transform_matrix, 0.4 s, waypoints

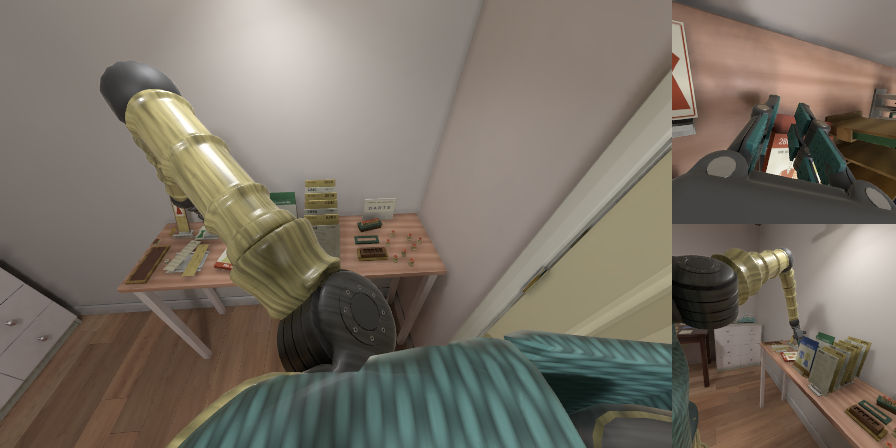R 566 -779 51, -47 -25 -85, -88 12 45, 23. Head -85 41. Camera 58 -86 714, 7 -75 -66, -100 -9 0
matrix: 0.009 -0.883 -0.468 0.566 -0.961 0.121 -0.248 -0.779 0.276 0.452 -0.848 0.051; gripper: 0.023
head: -1.482 0.716

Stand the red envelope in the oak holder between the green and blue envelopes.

matrix: 0.024 -0.898 -0.440 0.554 -0.969 0.088 -0.232 -0.787 0.247 0.432 -0.868 0.028
head: -1.479 0.716
